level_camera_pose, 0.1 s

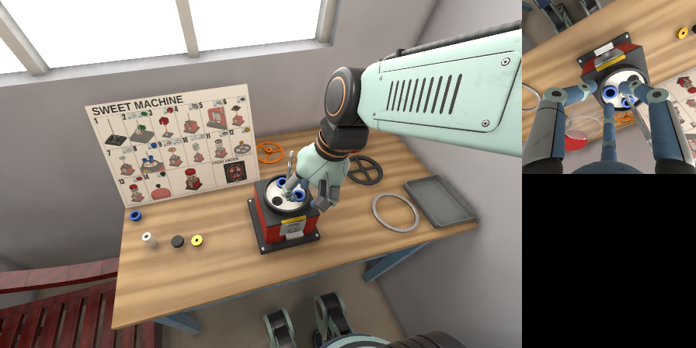R 95 428 279, -15 99 4, -75 -14 65, 37, tips 0 -29 147, 22 12 147, -22 13 147. Base. Camera 619, 0 79 62, 100 0 0
R524607320485599504425486565037t500500500i500500500m500500500 B500500500

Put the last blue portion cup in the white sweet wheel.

R518607310487599504425488565041i503502500m497501500
